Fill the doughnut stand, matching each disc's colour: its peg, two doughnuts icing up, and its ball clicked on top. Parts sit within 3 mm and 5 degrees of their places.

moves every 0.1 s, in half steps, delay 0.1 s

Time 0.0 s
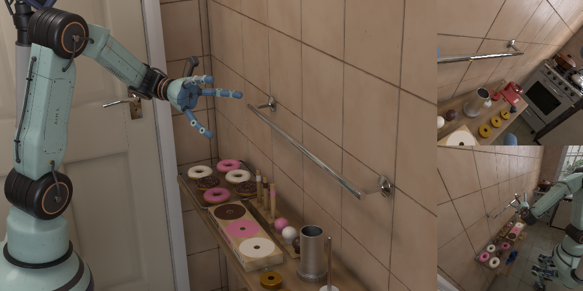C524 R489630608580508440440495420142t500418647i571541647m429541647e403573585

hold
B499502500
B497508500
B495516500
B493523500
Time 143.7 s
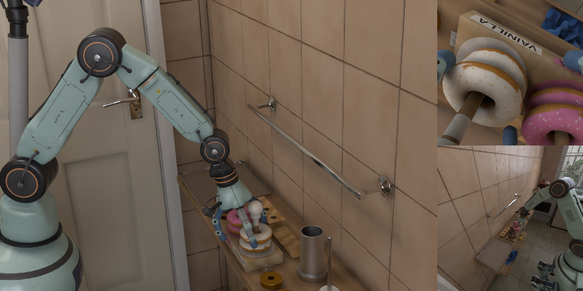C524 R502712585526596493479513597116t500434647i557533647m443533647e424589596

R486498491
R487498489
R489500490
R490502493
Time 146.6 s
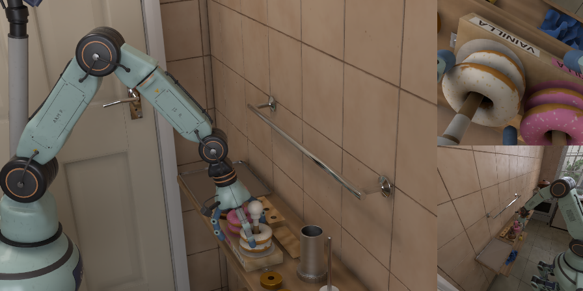C524 R501711585526596493479513597116t500433646i557533647m443533647e423588595

R497482491498500499500t500489501i514508500m486508500
R501472490495496503500i512507500m488507500
R506466494493492510500t500494500
R508470494489488515500
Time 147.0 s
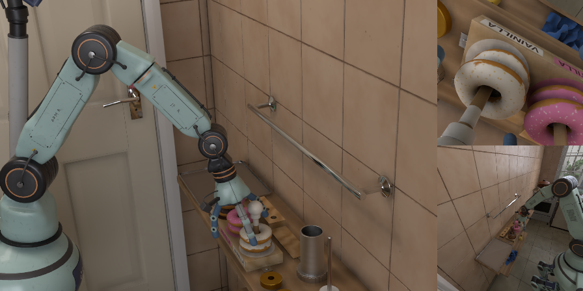C524 R501707584525596491476515596142t500422647i571541647m430541646e421587595

R508482494486484518500
R510486495483484520500
R511484493481484521500
R511484493483482522500
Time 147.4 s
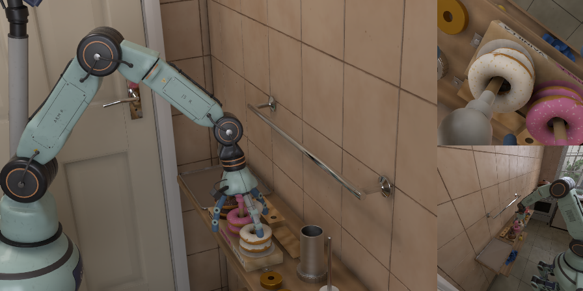C524 R502702582512598482463521591142t500419647i571541647m429541647e423588596

R511484493483482522500
R509486492483484522500
R511484493483482520500
R511484493483482520500
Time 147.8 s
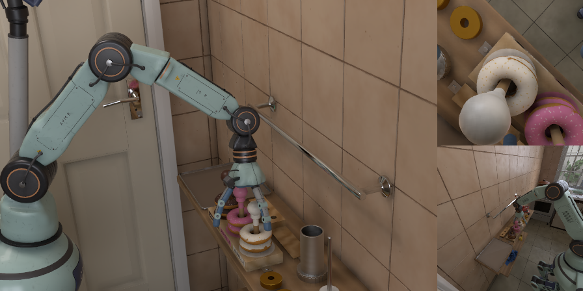C524 R504699580499596471448525581142t500419647i571541647m429541647e428593598

R510486495483484520500
R508490496483484520500
R505496497486486517500
R505502497491492510500
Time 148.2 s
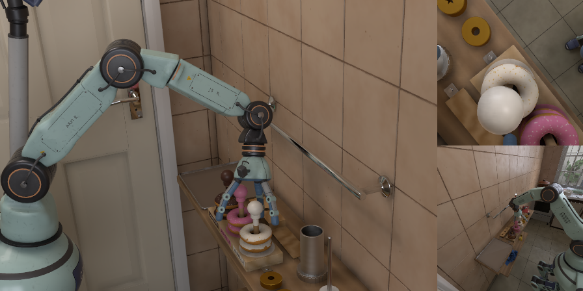C524 R505696579490590459434525571142t500419647i571541647m429541647e433598601

R503506497
R503506499
hold
R500500500
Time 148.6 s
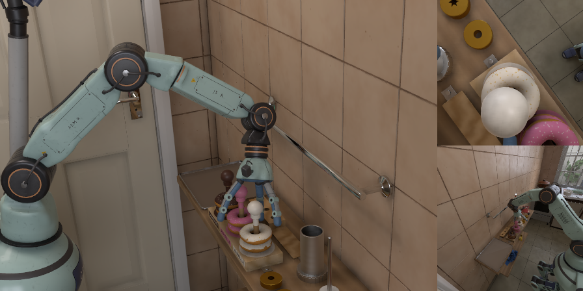C524 R506697578489589456432525568142t500419647i571541647m429541647e436600601

hold
R500502500
R498510499
R498520499
R498524499
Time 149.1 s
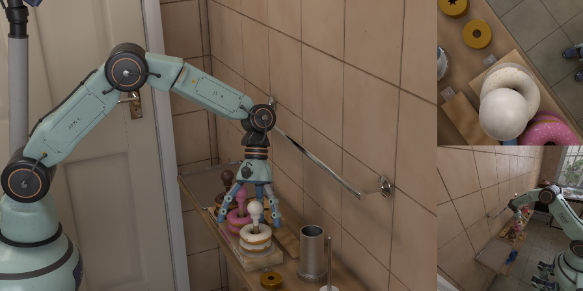C524 R506698578489589456432525569142t500419647i571541647m429541647e436600601

R500526500
R498524499
R498520499
R499512497
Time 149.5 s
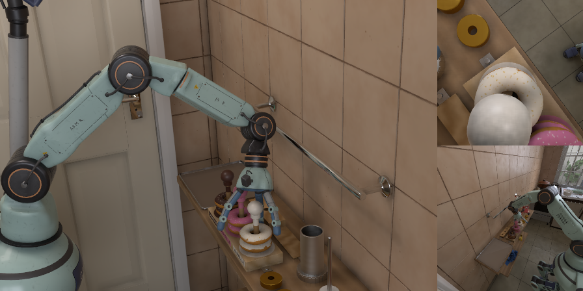C524 R505704578489589456432525569142t500419647i571541647m429541647e437602602

R497506497
R495502496
R497500497
R499500497
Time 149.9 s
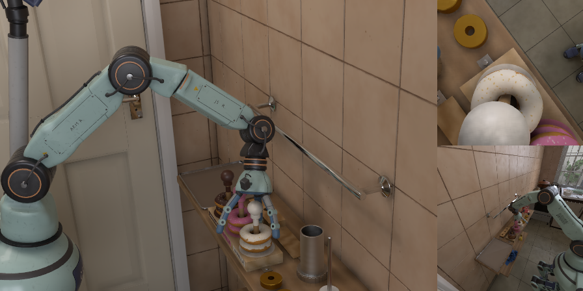C524 R505705577489589456432525569142t500419647i571541647m429541647e438602601

R499500496
R502500494
hold
R501500498
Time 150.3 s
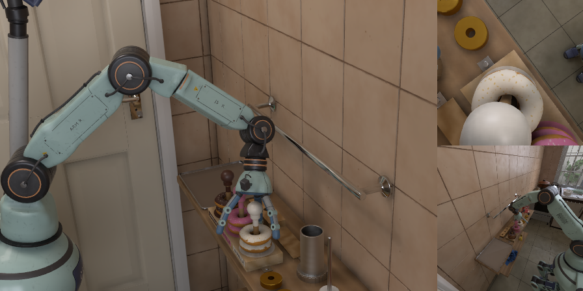C524 R505705577489589456432525569142t500419647i571541647m429541647e438602601

hold
hold
hold
hold
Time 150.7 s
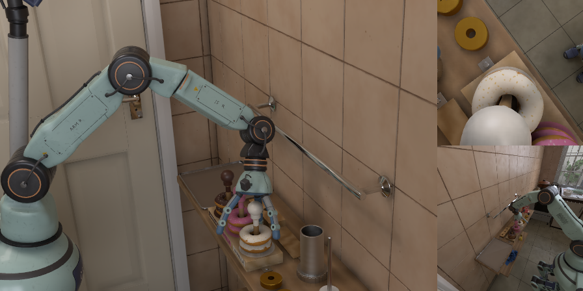C524 R505705576489589456432525569142t500419647i571541647m429541647e438602601

hold
R499500502
R497500503
R495500503
R493500502
R494500500
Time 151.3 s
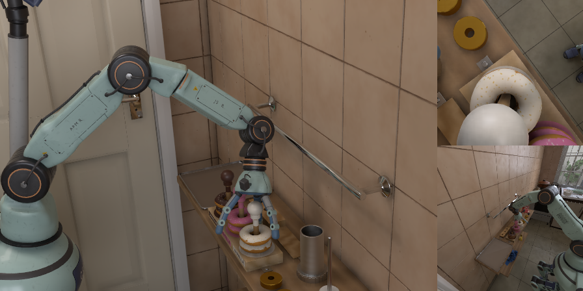C524 R504705577489589456432525569142t500419647i571541647m429541647e437602601

R496500499
R499500497
R501500496
R503500497
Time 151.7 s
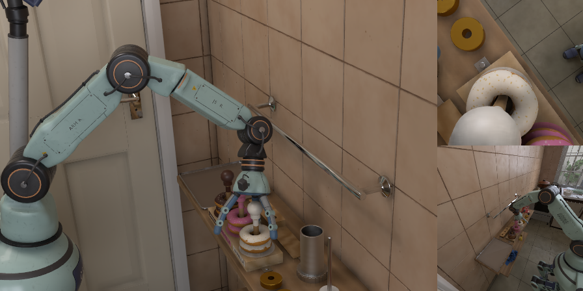C524 R503705577489589456432525569142t500419647i571541647m429541647e437601601

R503500497
R503500497
R503500497
hold
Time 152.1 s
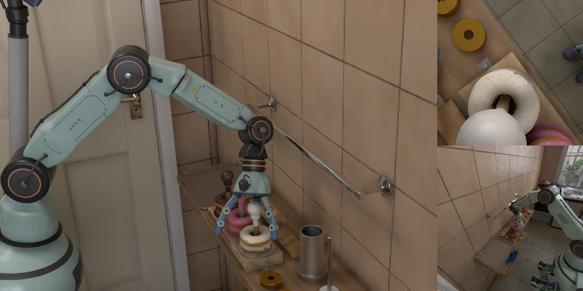C524 R504705576489589456432525569142t500419647i571541647m429541647e437602601

hold
hold
R504494506
R507486511
R505468510
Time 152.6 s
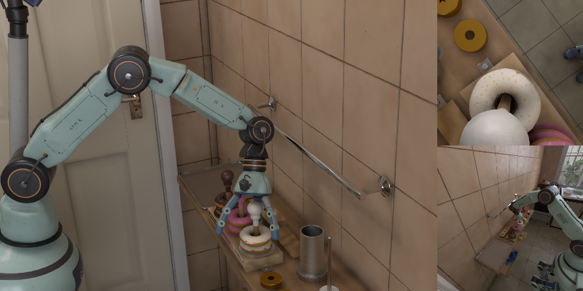C524 R505704576489589456432525569142t500419647i571541647m429541647e437602601

R502452507
R493458502505504497500
R482474496513510494500
R474486490518514489500
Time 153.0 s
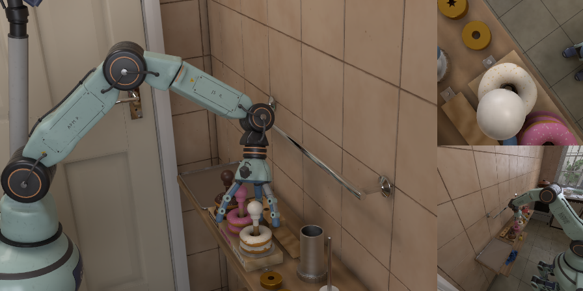C524 R505696578489590457433525570142t500419647i571541647m429541647e434599601

R466494487521518488500
R460504487521520488500
R458514487523520486500
R458518487523520486500
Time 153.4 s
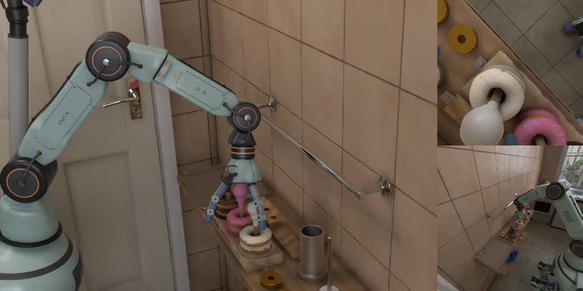C524 R498695576493596472445520581142t500419647i571541647m429541647e426591597

R458520487523520486500
R456520486523518486500
R456520486524520485500
R457518488524520485500
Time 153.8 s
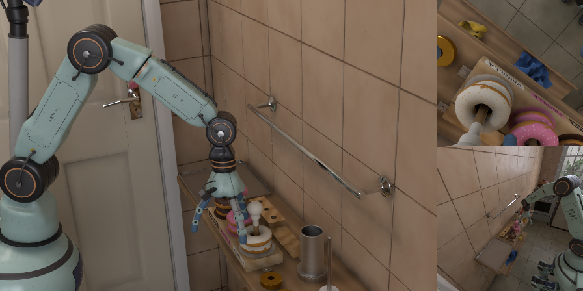C524 R489699573501599490459510591142t500419647i571541647m429541647e418585592

R457520488523520486500
R461520485523518486500
R469520484523518486500
R478526476521518488500
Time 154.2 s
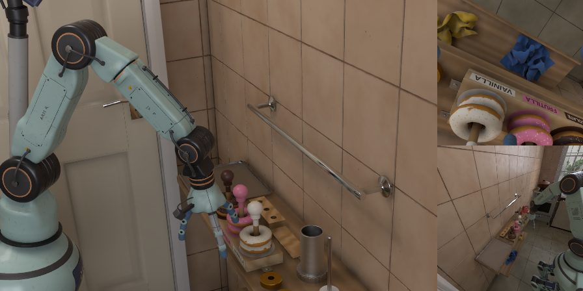C524 R480704571512599506473497596142t500419647i571541647m429541647e412582589

R488534465518516489500
R505544451518514491500
R520550443516512490500
R521542461511508493500
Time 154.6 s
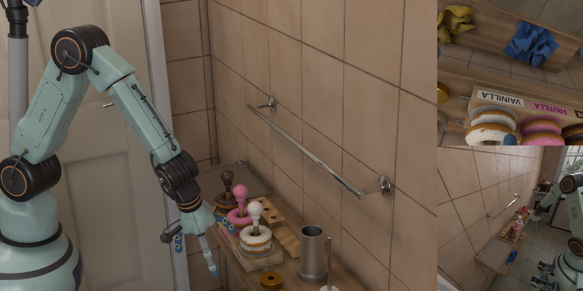C524 R478711563522596518485485598142t500419647i571541647m429541647e416584582

R514528483506506496500
R505514497
R502504501
hold
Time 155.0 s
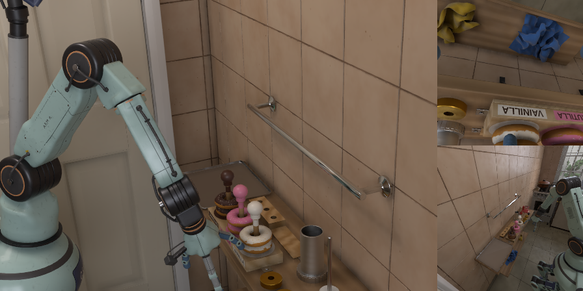C524 R481718557526594523489480597142t500419647i571541647m429541647e421590576

hold
R501500503
R503500503
R505500504
R505500504
